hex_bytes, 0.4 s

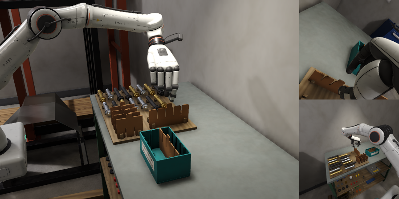R 66 408 990, 2 100 -8, 24 -8 -97, 21, tips 21 36 177, 22 96 178, 9 62 105, -14 57 94, -30 56 84. Base. Camera 553, -1 40 92, 100 3 0

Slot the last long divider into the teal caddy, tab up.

8027F681E80080D818D7D800800800800800800800800800800800800800800800800800800
